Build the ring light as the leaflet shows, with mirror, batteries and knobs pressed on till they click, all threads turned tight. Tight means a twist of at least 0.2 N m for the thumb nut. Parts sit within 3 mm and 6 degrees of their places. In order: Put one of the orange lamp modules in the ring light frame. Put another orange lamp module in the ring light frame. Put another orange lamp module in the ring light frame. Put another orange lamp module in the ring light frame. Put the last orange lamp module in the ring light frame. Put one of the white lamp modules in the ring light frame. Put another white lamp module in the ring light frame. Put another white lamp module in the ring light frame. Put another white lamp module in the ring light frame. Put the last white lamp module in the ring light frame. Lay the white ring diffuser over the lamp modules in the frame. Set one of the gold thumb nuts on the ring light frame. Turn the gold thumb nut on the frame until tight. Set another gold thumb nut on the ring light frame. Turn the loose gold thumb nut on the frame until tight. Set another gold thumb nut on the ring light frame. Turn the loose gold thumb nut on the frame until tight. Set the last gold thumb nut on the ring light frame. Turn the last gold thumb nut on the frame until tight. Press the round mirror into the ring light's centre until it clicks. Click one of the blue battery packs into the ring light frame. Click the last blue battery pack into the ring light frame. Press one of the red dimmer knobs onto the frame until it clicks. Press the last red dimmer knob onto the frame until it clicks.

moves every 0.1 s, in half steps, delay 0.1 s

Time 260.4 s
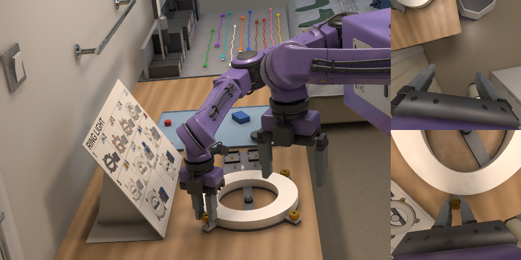C525 R478711576500600500588500452023e516648650 L523652508500600500587500451094e605601490

R500512500
R501514502
R501514502
hold
hold
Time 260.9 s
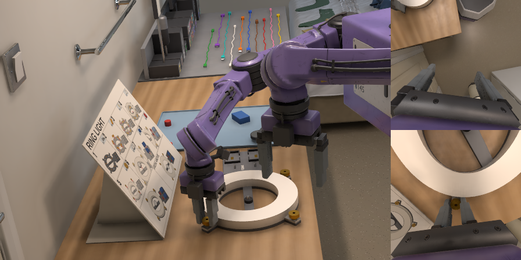C525 R479713576500600500588500452023e516649650 L523652508500600500587500451094e605601490

hold
R500504500500506500500
R500504500500540500500e500502500
R500504500500578500500
R500504500500608500500e500498500
R500504500500612500510
